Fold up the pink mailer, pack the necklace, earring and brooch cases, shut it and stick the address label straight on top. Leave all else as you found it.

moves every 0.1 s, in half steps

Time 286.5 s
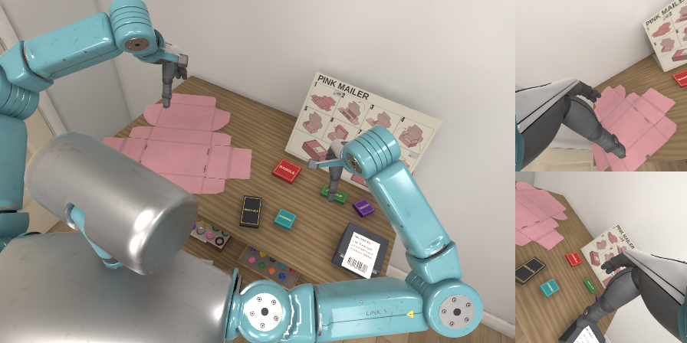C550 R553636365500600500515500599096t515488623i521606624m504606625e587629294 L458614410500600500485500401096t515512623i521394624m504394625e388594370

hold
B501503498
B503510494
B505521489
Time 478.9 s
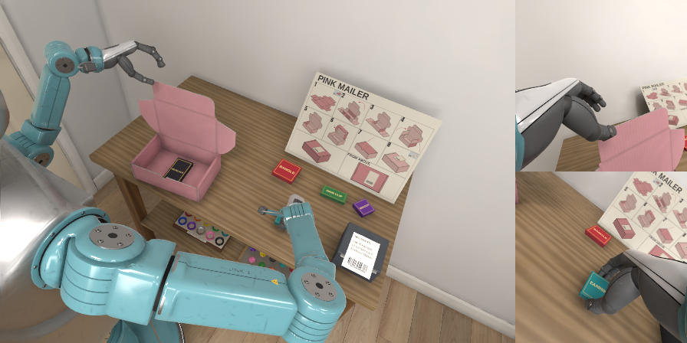C550 R537704378485598508544500590049t515515624i521579625m504579625e529624288 L437628446574568505462547420043t515482625i521424626m504424625e356664396

hold
R500454500
R498408499
R491394504500498500500
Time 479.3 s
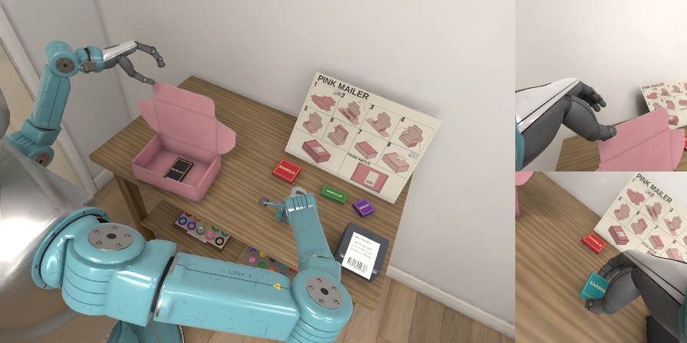C550 R537692378485599508544500590049t515515624i521579625m504579625e529620285 L437628446574567505462547420043t515482625i521424626m504424625e357664396

R481408507
R463430518
R444450527
R420474537500498500500
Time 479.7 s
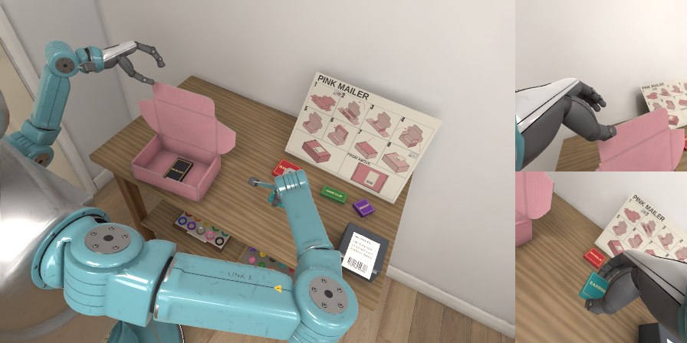C550 R527679382485599508544500590049t515515624i521579625m504579625e530616284 L437628446574568505462547420043t515482625i521424626m504424625e357664396

R408490544e501514546
R399500545500498500500e499518560
R399500547500496500500
R399500547
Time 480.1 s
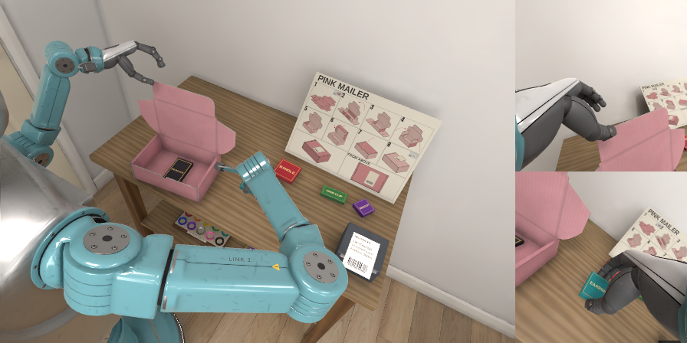C550 R506678392485599507542500591049t515515624i521579625m504579625e530620296 L437628446574568505462547420043t515482625i521424626m504424625e356664396

R399500547
R397500547499498502500
R397500547e473524586
R399500547500496500500e468520589
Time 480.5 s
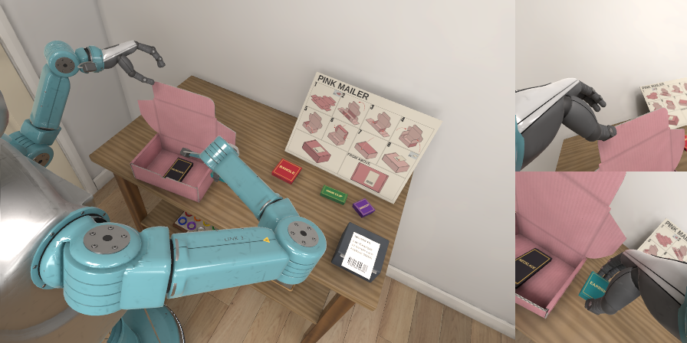C550 R484678402484598507541500591049t515515624i521579625m504579625e525626313 L437628446574568505462547420043t515482625i521424626m504424625e356664396

R400500548e460522588
R399502547e451524588
R397500547502498501500e446520584
R397500545e438516582
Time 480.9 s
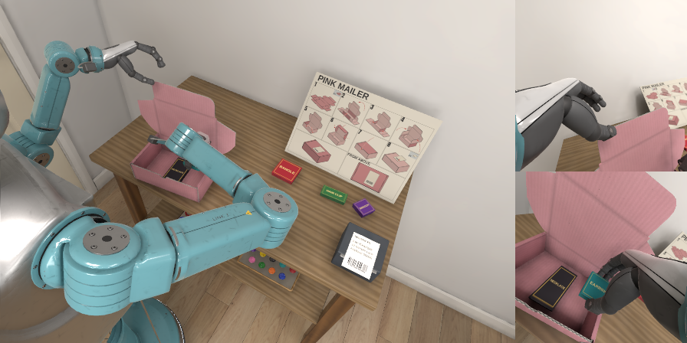C550 R463678412484598507539500592049t515515624i521579625m504579625e515631332 L437628446574568505462547420043t515482625i521424626m504424625e356664396

R399500545500498500500e433512578
R399500547500496500500e426510574
R401502546t502516498m500494499e421508569
R408508542e425508557
